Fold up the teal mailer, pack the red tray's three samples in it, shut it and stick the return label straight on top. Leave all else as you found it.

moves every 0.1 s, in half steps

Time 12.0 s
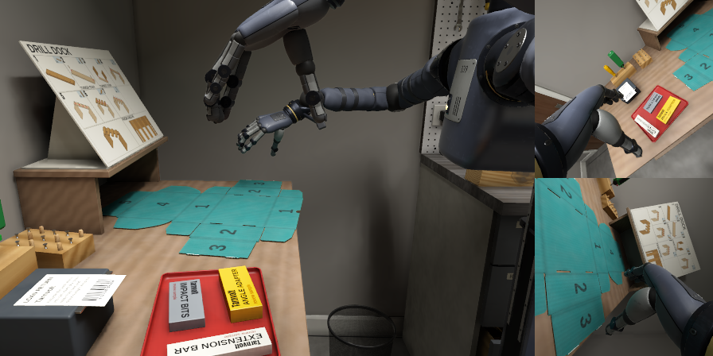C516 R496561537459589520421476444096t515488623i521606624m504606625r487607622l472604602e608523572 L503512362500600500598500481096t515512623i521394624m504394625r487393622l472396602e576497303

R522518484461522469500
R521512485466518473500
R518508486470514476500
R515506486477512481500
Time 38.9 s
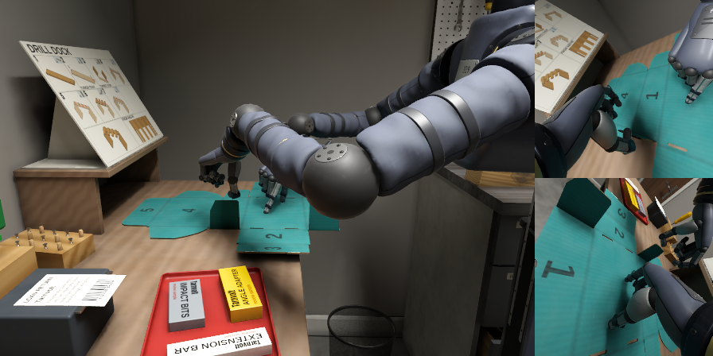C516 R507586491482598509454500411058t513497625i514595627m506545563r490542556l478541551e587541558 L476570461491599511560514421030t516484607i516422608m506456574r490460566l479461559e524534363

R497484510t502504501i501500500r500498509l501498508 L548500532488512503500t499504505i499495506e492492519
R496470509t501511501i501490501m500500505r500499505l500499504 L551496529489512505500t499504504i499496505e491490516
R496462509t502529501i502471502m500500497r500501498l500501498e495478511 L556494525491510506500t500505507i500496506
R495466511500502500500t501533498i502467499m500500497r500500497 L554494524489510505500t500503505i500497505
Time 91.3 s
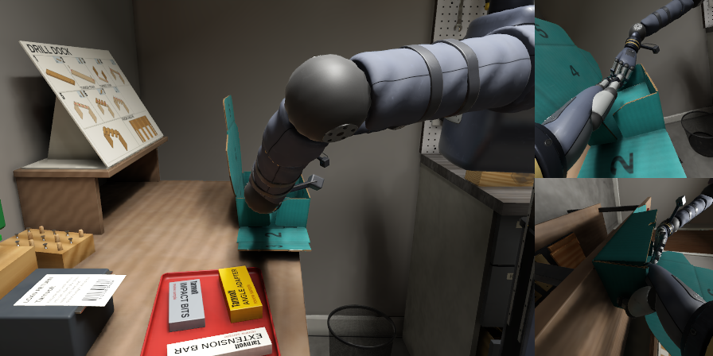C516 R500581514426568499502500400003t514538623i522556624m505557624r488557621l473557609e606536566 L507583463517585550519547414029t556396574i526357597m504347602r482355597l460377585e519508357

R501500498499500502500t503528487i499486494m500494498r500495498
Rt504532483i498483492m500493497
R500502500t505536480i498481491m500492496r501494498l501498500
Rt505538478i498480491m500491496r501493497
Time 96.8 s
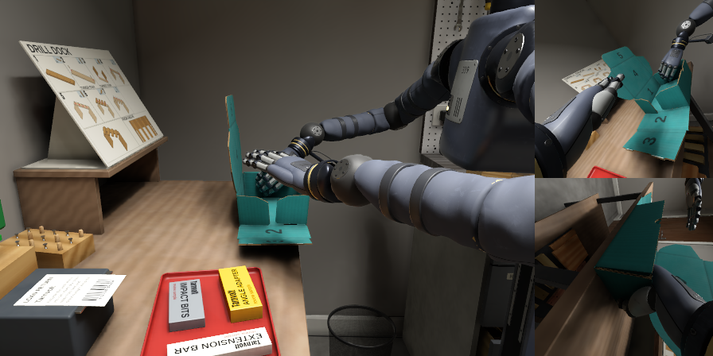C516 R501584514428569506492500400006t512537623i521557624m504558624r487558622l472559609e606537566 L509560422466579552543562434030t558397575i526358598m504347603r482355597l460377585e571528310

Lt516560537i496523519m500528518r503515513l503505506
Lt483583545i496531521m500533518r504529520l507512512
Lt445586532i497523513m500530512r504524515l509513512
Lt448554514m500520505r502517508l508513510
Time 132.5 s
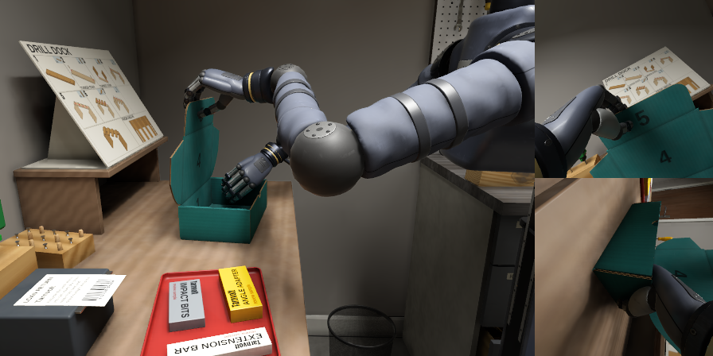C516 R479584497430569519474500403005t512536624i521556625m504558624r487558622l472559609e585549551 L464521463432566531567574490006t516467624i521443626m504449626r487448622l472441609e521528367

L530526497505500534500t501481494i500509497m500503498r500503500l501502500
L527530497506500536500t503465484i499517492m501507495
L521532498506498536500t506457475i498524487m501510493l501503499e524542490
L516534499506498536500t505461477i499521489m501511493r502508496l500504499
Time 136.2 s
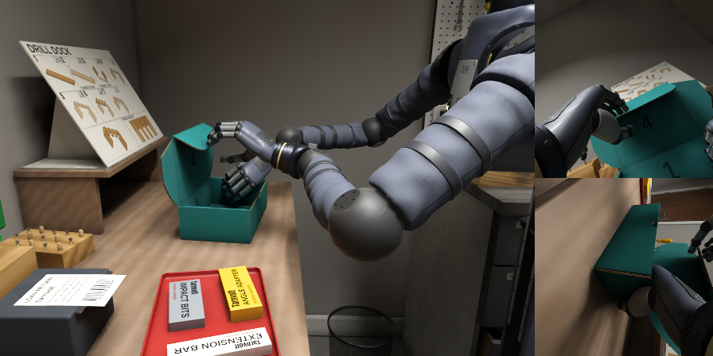C516 R479583497429569517477500403007t512535624i521556625m504558625r487558621l472559609e585548551 L477542461416542534542590494030t515476624i521431625m504430626r487430622l472428609e533548363

R501496506502494504500t500501500i500500499m500500499r500501500l500501500 L559456491494500471500t500501500i500499500m500499500r500499500l500499500e492488497
R500492503500492503500t500500499i500501500m500501500r500501500l500501500 L547468482491500471500e490482493
R502484501500494500500t500498499i500503500m500504500r500503500l500504500 L534482473487502471500t500502500i500498500r500498500l500498500
R501468498499494492500t501493500i500508501m500508501r500507500l500508500 L521498464484502471500l500499500
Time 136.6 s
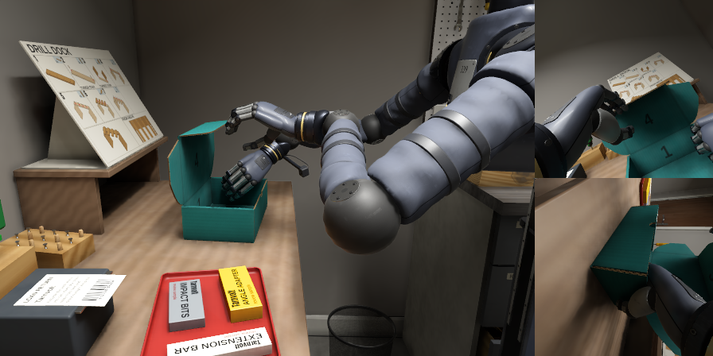C516 R479582498428568514481500402010t512534624i521558624m503559624r487560621l472560609e585546553 L488536458426559531559580489032t515476624i521430625m504429626r487429622l472427609e531545361

R501454496496492482500m500506501 L512508457481502469500t500503500i500498500m500498500r500498500l500498500
R505444496495494472500t502496501r501504500 L507512456481502469500
R511442498495496466500i500502500l500502500 L506514457479502470500t500502500i500498500m500498500r500498500l500498500
R513442499493500465500 L499518457479506470500e494464464
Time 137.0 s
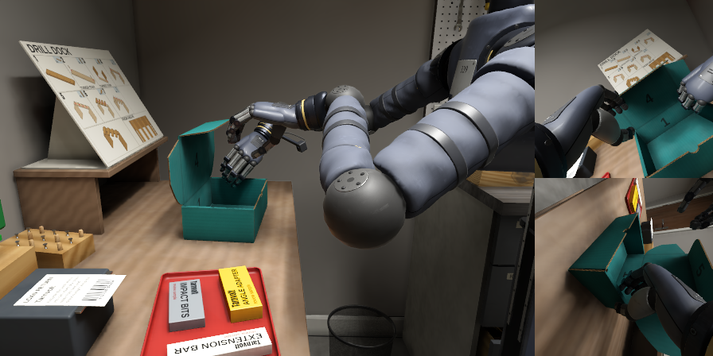C516 R480572497439579509485500401023t514527625i521565625m503566625r487566621l472568609e578538554 L491539449442579522576562478037t515479624i521428625m504427626r487427622l473425609e531539354

R514446501493504465500 L489522457481510469500t500502500i500498500m500498500r500498500l500498500
R511454505492512474500 L476528455482514470500
R509464511489520485500i500501500m501501500r500501500 L465534453484516471500t501502500i500498500m500498500r500498500l500498500
R507472517485528489500 L461538455485518472500
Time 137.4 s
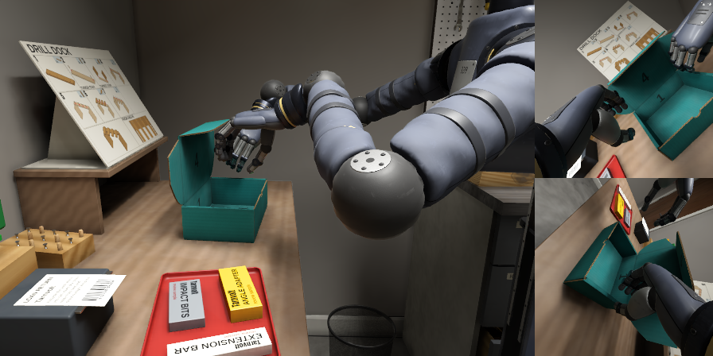C516 R484560498459591506477497403024t514527625i522566625m504566625r488567621l472569609e574533555 L487546437466593512585536462041t515481624i521425625m504425626r487424622l473423609e532531343

R506476522485532494500t501499499m500501500l500501500 L463538456487518471500t500502500i500498500m500498500r500498500l500498500
R505480524485534497500 L463536456487518471500t500502500
R506480522485534497500t500499500 L463538456485518472500t500503500i500498500m500498500r500498500l500498500
R505478521485534497500 L466538455487514473500t500502500
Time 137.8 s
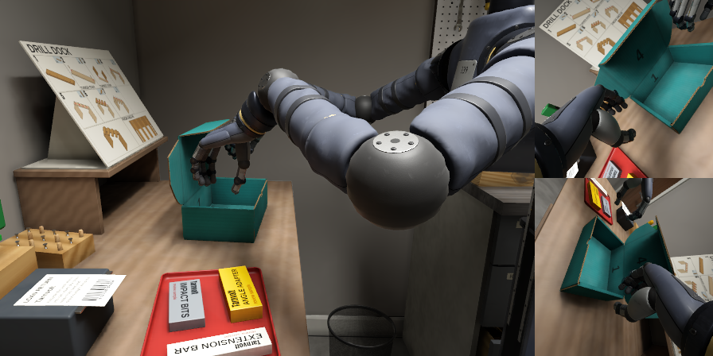C516 R485555503464593505453487413025t515527624i522567625m504567625r488567621l472569609e579532559 L479554427489599505584512447045t515483624i521423625m504423626r487422622l473420609e533526337

R505478521485532497500i499501500m500501500 L474534457491506479500t500502500i500498500m500498500r500498500l500498500
R506478522485532497500 L493530455494490488500
R506476522486534495500 L510526453496474495500t500502500i500498500m500498499r500498500l500498500e520496472
R508476520485534494500 L520524452500466497500
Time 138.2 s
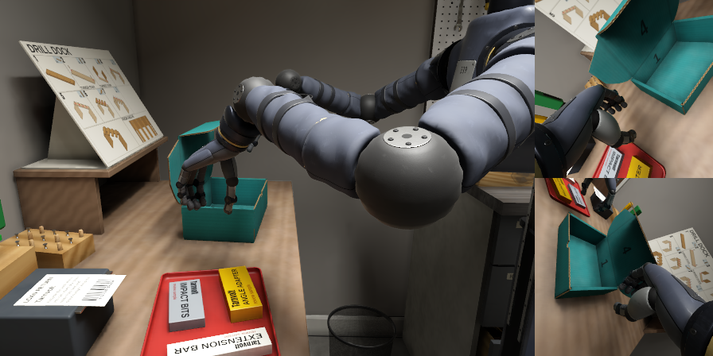C516 R487550508469595503432480430026t515526625i521568625m504568625r488567621l472570609e583531561 L478561417500600500588500452049t515485624i521421625m504421626r487420622l473418609e536525333

R508476520484534495500t500499500r500501500l500501500 L520522452500462500500t500502500i500498500m500498500r500498500l500498500
R506478522485534497500 L518522454500462500500
R506480522486532495500 L517522456500462500500t500502500i500498500m500498500r500498500l500498500
R506478522486532495500 L518524454500462500500
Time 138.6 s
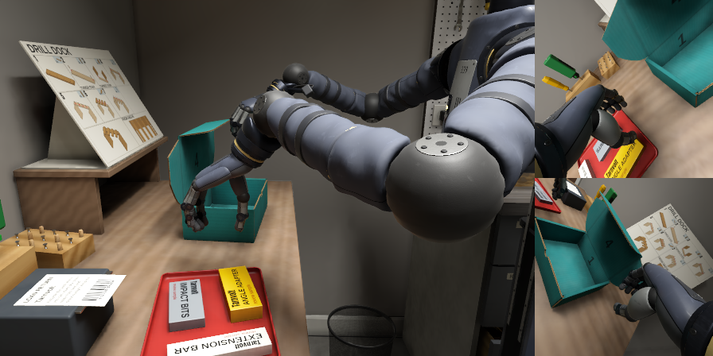C516 R488545512472596499416475452027t515526625i521568625m504568625r488568621l472570609e587530563 L482566406500600500598500480053t515487624i521419625m504419625r487418622l473416609e541526328

R505478521485534497500 L520522452500464500500t500502500i500498500m500498500r500498500l500498500
R503478520484532495500 L520522452498464499500t500502500
R500482520482530494500i500501500m500501500r500501500l500501500 L518522454498464499500t500502500i500498500m500498500r500498500l500499500
R490490517476524495500 L516522460500466500500m500499500
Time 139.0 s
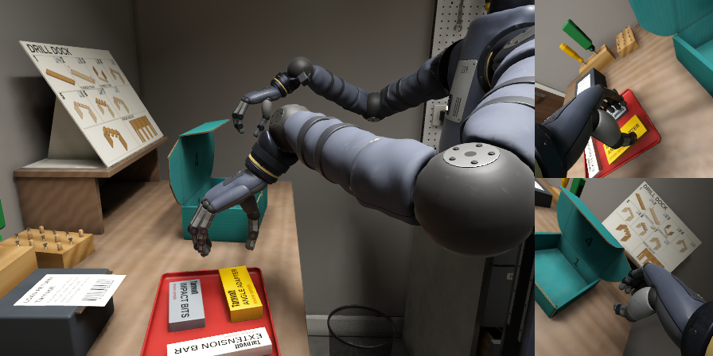C516 R489541517475597493406474478028t515525625i521568625m504568625r488569621l472571609e588530564 L486571396500600500600500508057t515489624i521417625m504417625r487416622l473414609e546527324

R479498512470516498500 L514518463500470500500t500501500l500499500
R471500509467514498500e498508496 L512514474498480499500
R470502508467512498500t500499500 L507508483498488499500
R470502508466512500500 L503504492500492500500
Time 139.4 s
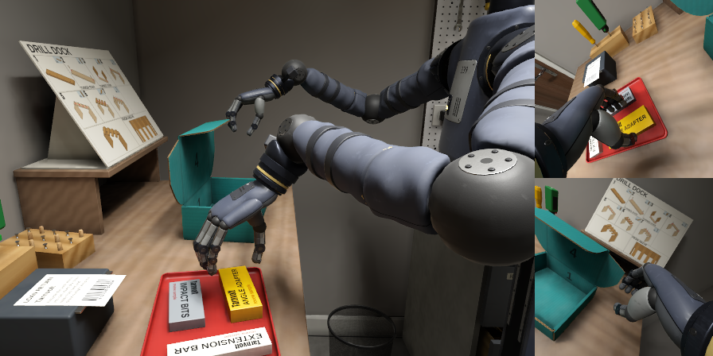C516 R483540518475593473404473495028t515525625i521569625m504569625r488569621l472571609e587532563 L489574389500600500597500524059t515490624i521416625m504416625r487416622l473413609e549528322

R470502508466512500500 L502502497
R470504508467512498500
R471504509466512500500i500501500m500501500r500501500l500501500 L500500500
R471504506466512500500
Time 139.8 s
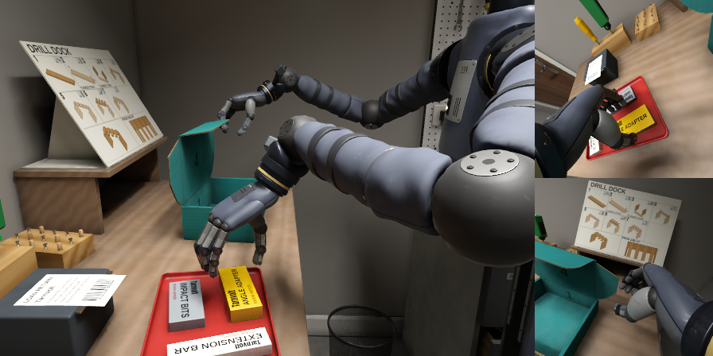C516 R477541519472583451404474511029t515525625i521569625m504569625r488570621l472571609e586536560 L489575389500600500597500526059t515490624i521416625m504416625r487416622l473413609e549528322

R471504506465512497500
R471504506465512497500
R473504507466512500500t500499500
R474506506468512499500
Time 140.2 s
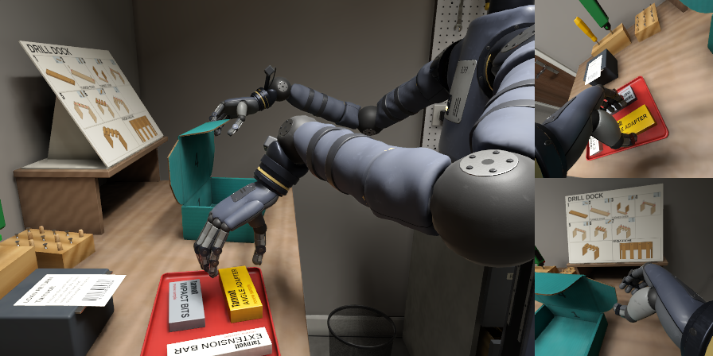C516 R470541520468568434405481526030t515525625i521570625m504570625r488570621l472572609e584540556 L489575389500600500597500526059t515490624i521416625m504416625r487416622l473413609e549528322

R476504505473510500500
R483502503480508500500
R492502501488506499500
R497500500
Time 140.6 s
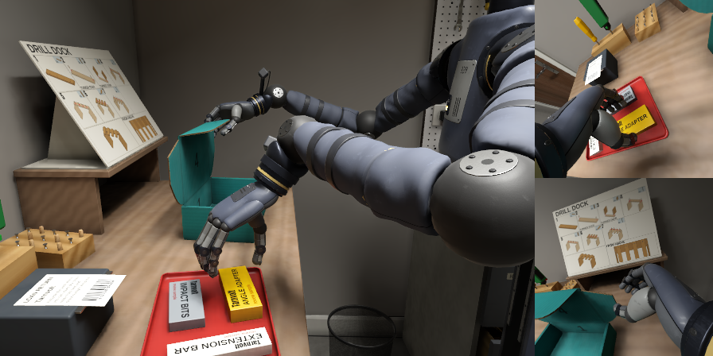C516 R466541520464557426407486535031t515524624i521570625m504570625r488570622l472572609e582543554 L489575389500600500597500526059t515490624i521416625m504416625r487416622l473413609e549528322

R499500502497500500500
hold
hold
hold
hold
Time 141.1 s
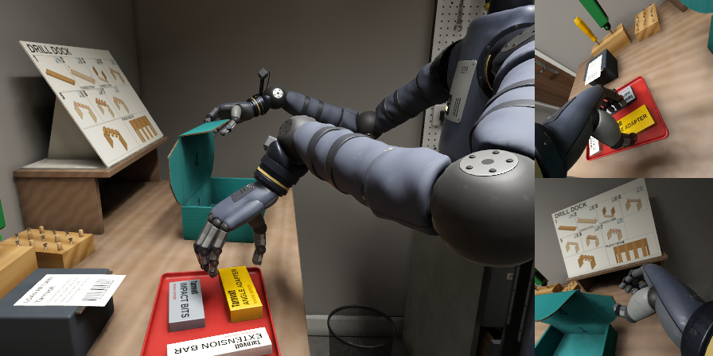C516 R466541520464555425407487535031t515524624i521570625m504570625r488570621l472572609e582543553 L489575389500600500597500526059t515490624i521416625m504416625r487416622l473413609e549528322

hold
R503498500 L501498498
R506498499 L503498500
hold
hold
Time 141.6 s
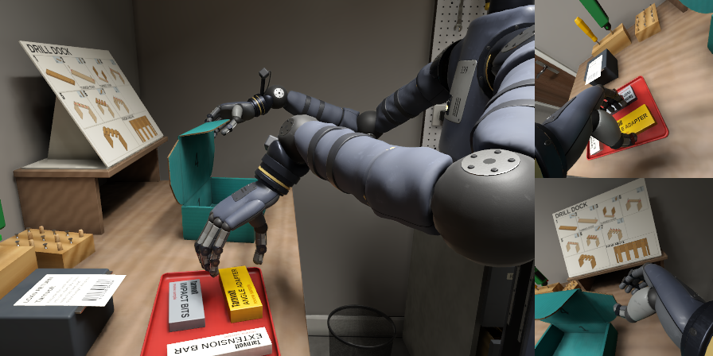C516 R466541520464556425407487535031t515524624i521570625m504570625r488570621l472572609e583543554 L489574389500600500597500526059t515490624i521416625m504416625r487416622l473413609e549528322

hold
L500520497
L501540496
L501542496
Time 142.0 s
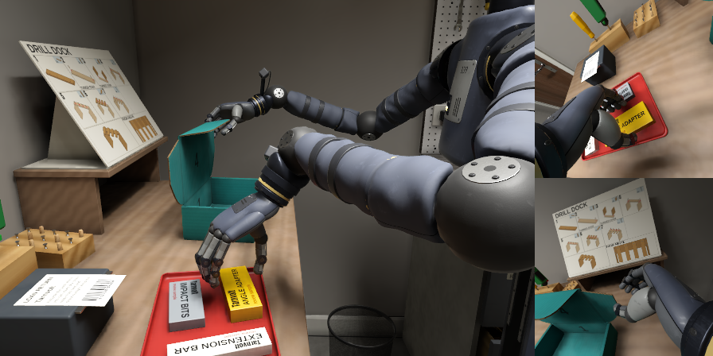C516 R466541520464556425407487535031t515524624i521570625m504570625r488570621l472572609e583543554 L489580388500600500597500526059t515490624i521416625m504416625r487416622l473413609e550529322

L498532499
L500526500e499500502
L500520500t500499500r500502500l500503500e499500502
L500512500t501495500i500502500m500501500
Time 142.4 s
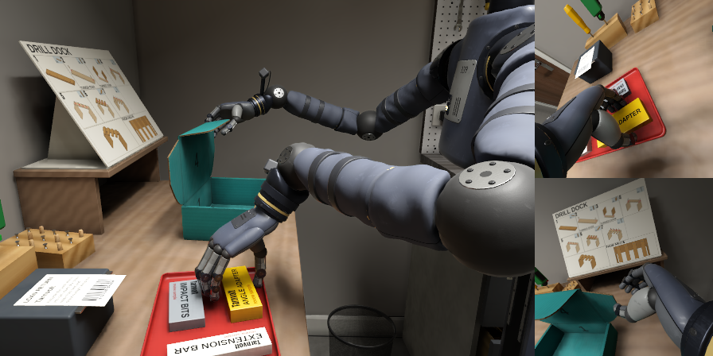C516 R466541520464556425407487535031t515524624i521570625m504570625r488570622l472572609e583543554 L489585388500600500597500526058t515489624i521416625m504416625r487417622l473415609e550530322

L504508501t500498500m500502500
L503502500t500495500i500503500
Lt500501500i500501500m500502500
Lt500499500i500503500m500504500r500503500l500503500
Lt500497500i500502500m500501500
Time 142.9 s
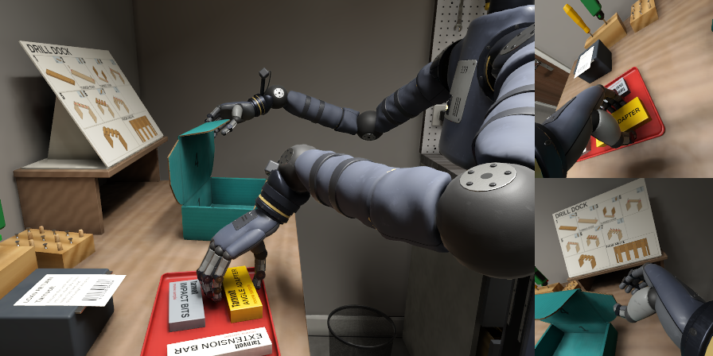C516 R466541520464556425407487535031t515524624i521570625m504570625r488570622l472572609e583543554 L489585388500600500597500526052t515486624i521420625m504419625r487419622l473418609e550531322

Lt500491499i500505500m500502500
Lt501485498i500508499m500503499
Lt501486498r500505500l500504500
L502502501t501488498i500509499m500505500r500507500l500506500
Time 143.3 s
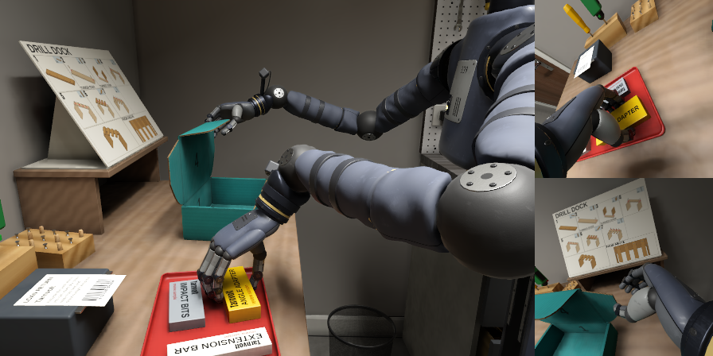C516 R466541520464556425407487535031t515524624i521570625m504570625r488570622l472572609e583543554 L489585388499600500597500526044t515480624i521421625m504421625r487422622l473421609e550531322

L502500501i500510499r500502500
L502494501t500488498r501502500
L502484501
L500464500500502500500
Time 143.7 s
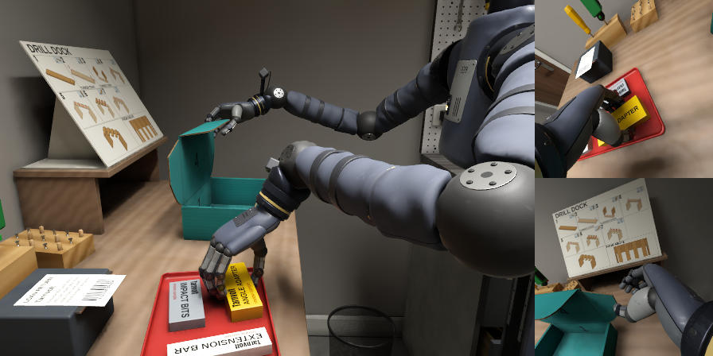C516 R466541520464556425407487535031t515524624i521570625m504570625r488570621l472572609e583543554 L490583389500600500597500526043t515481624i521423625m504422625r488422622l473424609e550530322

L498452503500504500500
L492452514500510500500
L490458527500520500500
L485466538500530500500
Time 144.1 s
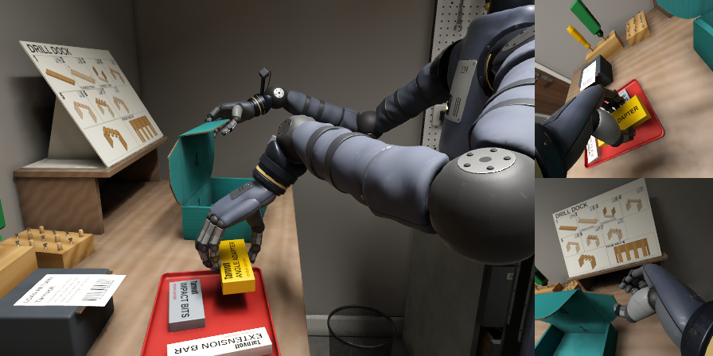C516 R466541520464556425407487535031t515524624i521570625m504570625r488570622l472572609e583543554 L488574393500600500599500514043t515481624i521423625m504422625r488422622l473425609e548527322

L480472545500536500500
L480474548500536500500
L482474546499536502500
L482474546499536502500
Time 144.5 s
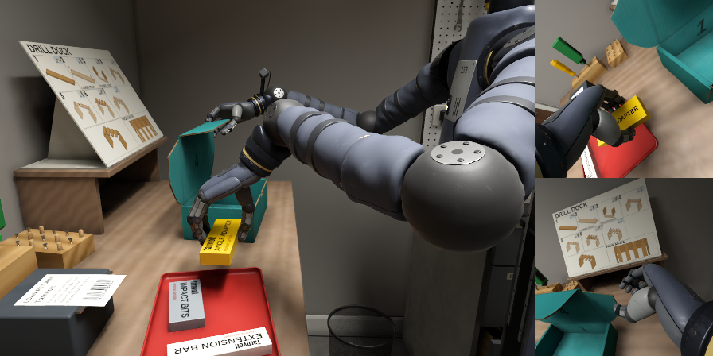C516 R466541520464556425407487535031t515524624i521570625m504570625r488570622l472572609e583543554 L483568403500600500599500486043t515481624i521423625m504422625r488422622l473425609e544527326

L482474546500536500500
L482474549500538500500e475490521
L480474548500538500500e474488523
L480474548502536501500e475492524
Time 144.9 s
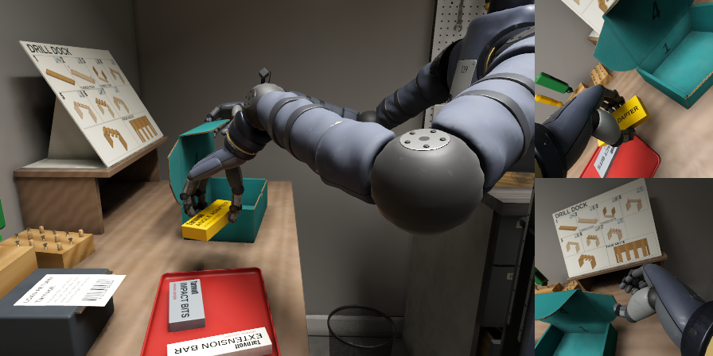C516 R466541520464556425407487535031t515524624i521570625m504570625r488570621l472572609e583543554 L479563414500600499591500459043t515481624i521423625m504422625r488422622l473425609e538525331

L482476549502534501500e473490527
L486480557500524500500
L491486567500512500500
L498494585500494500500
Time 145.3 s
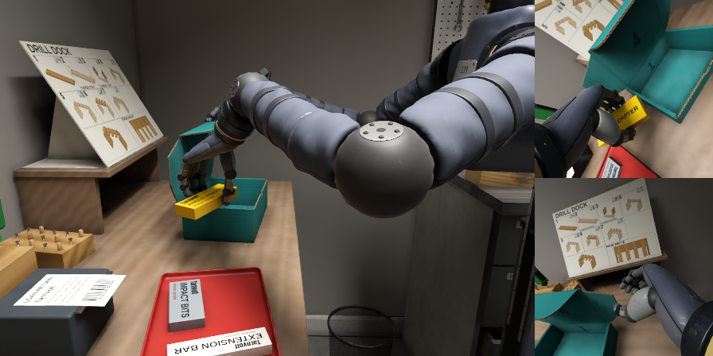C516 R466541520464556425407487535031t515524624i521570625m504570625r488570621l472572609e583543554 L476559427500600500584500446043t515481624i521423625m504422625r488422622l473425609e531524340

L504502597500478500500
L507504603502470501500
L507506603500470503500
L507504603499470502500
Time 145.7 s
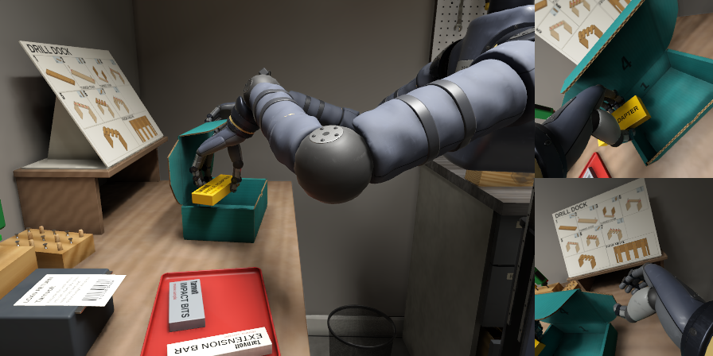C516 R466541520464556425407487535031t515524624i521570625m504570625r488570622l472572609e583543554 L477561450500600500594500465043t515481624i521423625m504422625r488422622l473425609e522528362

L508504602500470500500e478500615
L507504596500472500500e488496609
L506504583500476500500e496496598
L504502560500482500500
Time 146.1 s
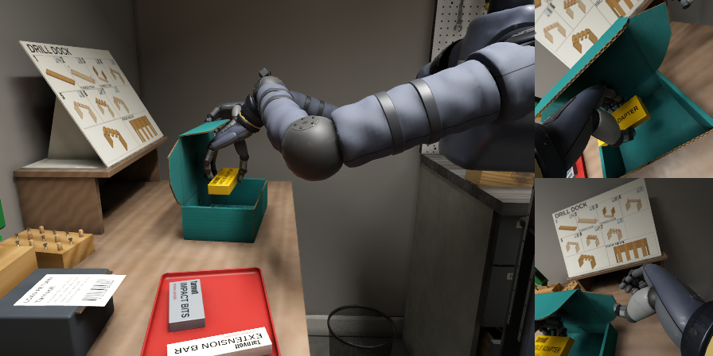C516 R466541521464556425407487535031t515524624i521570625m504570625r488570622l472572609e583543554 L478562470501600500599499485043t515481624i521423625m504422625r488422622l473425609e519528386

L501500536499490502500
L503500517500496503500
L501498506502498501500
hold
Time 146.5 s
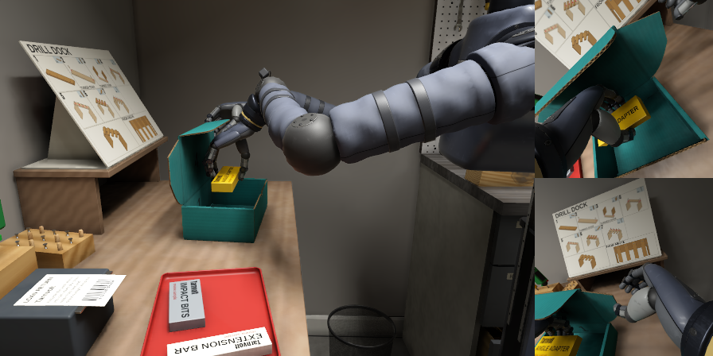C516 R466541520464556425407487535031t515524624i521570625m504570625r488570622l472572609e583543554 L478562474500600500599500488043t515481624i521423625m504422625r488422622l473425609e520528393

hold
hold
L500528500
L500556500
L499566502500498500500
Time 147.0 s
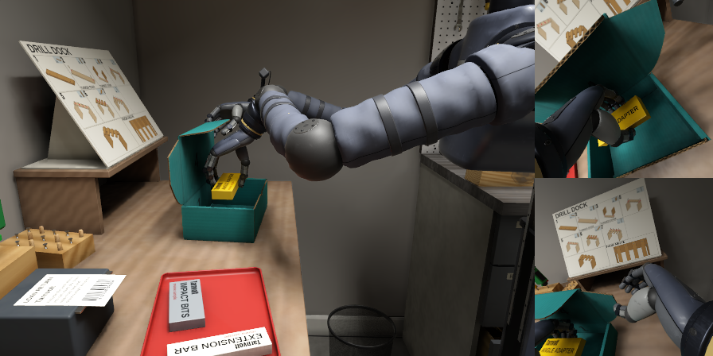C516 R466541520464556425407487535031t515524624i521570625m504570625r488570622l472572609e583543554 L478568474500600500599500488043t515481624i521423625m504422625r488422622l473425609e521531392

L497564500
L500562500
L500554500e509518501
L500540500e504510501
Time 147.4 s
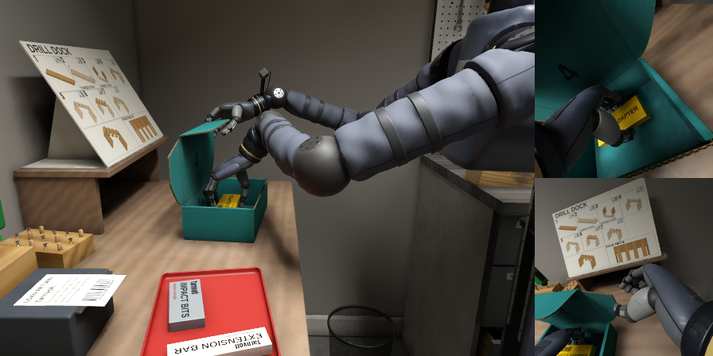C516 R466541520464556425407487535031t515524624i521570625m504570625r488570622l472572609e583543554 L478582474500600500599500489043t515481624i521423625m504422625r488422622l473425609e524537393

L498526499t501490498i500506499r499501499
L500514500t500497500i500502500m500501500r500501500
L500504500t500501500i500499500m500499500r500499500l500499500
Lt500502500i500498500m500497500r501497500l500498500
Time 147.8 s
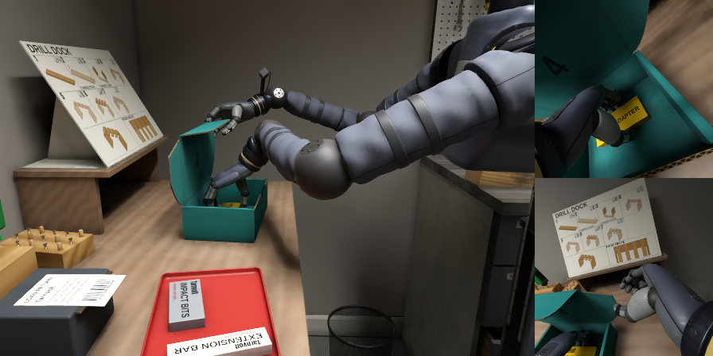C516 R466541520464556425407487535031t515524624i521570625m504570625r488570622l472572609e583543554 L478586475500600500599500489046t516483624i521421625m504421626r488422622l473424609e524538393

L501500498t500502500i500498500m500497500r500497500l500497500
hold
Lt500504500i500496500m500497500r500497500l500495500
L500496500t500505500i500497500m500497500l500495500
L500488500m500496500l500494500
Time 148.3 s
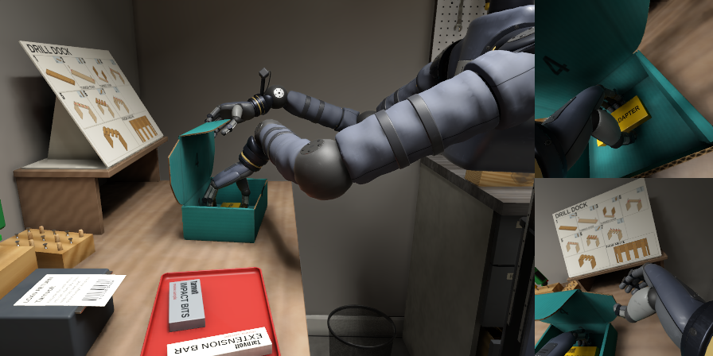C516 R466541520464556425407487535031t515524624i521570625m504570625r488570621l472572609e583543554 L478585474500600500599500489055t516487624i521417625m504417625r488418622l473417609e524538393

L500464500m500499500
L500438500m500501500
L501422498
L501418496t500501500r500499500e482460497
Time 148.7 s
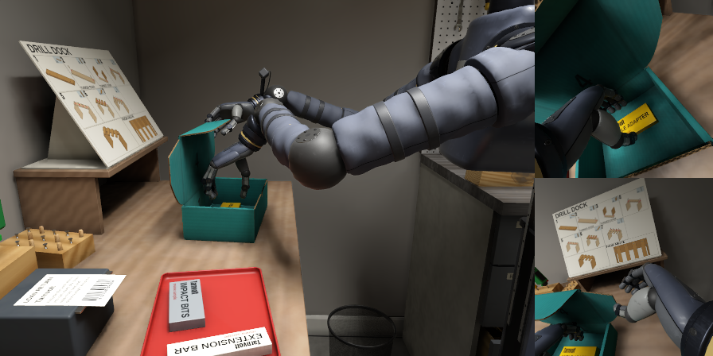C516 R466541520464556425407487535031t515524624i521570625m504570625r488570621l472572609e583543554 L478571474500600500599500489056t516489624i521417625m504417625r488417622l473414609e522533393

L499430477500506500500
L498446454500514500500
L498468424498522499500
L494484402500528500500m500499500
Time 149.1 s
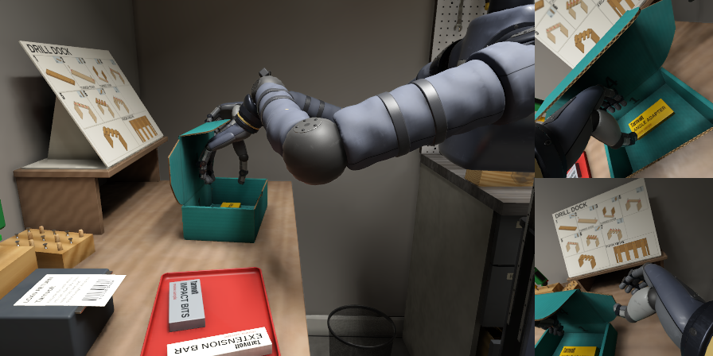C516 R466541521464555425407487535031t515524624i521570625m504570625r488570622l472572609e583543554 L477561462500600500597500477057t516489624i521417625m504417625r488417622l473414609e519528381

L495494395500530500500l499500500
L496494393500530500500e521490382
L496494396501530498500e529484385
L496494396500530497500t500501500i500499500r500499500l500499500
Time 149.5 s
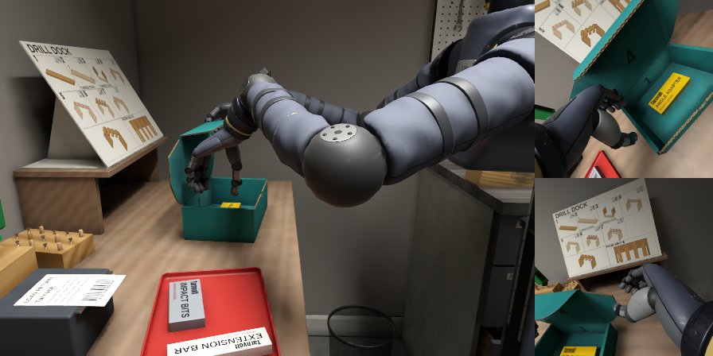C516 R466541520464555425407487535031t515524624i521570625m504570625r488570621l472572609e583543554 L476560438500600500589500455057t515489624i521417625m504417625r488417622l472414609e524527355

L496496396498528499500
L495498400500520500500
L496506413500500500500
L494516426500480500500m500499500
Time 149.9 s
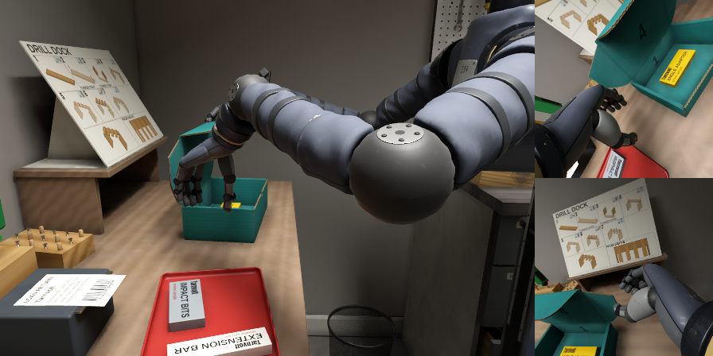C516 R466541520464556425407487535031t515524624i521570625m504570625r488570622l472572609e583543554 L476560419500600500584500447058t515490624i521416625m504417625r488416622l472413609e534524336

L494520434500470500500
L492522435500464500500
L492524435498462499500
L494524434498462499500t500501500i500499500r500499500e522494474
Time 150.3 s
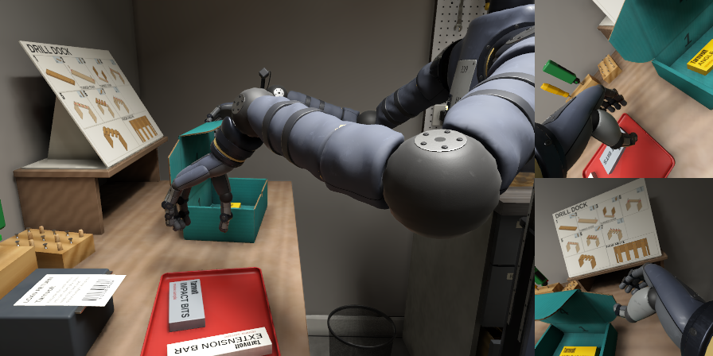C516 R466541520464555425407487535031t515524624i521570625m504570625r488570622l472572609e583543554 L474565405500600500595500470059t515490624i521416625m504416625r488416622l472413609e540525329

L494524434500464500500
L492522435500464500500
L494522436500462500500
L494524436500464500500l500499500
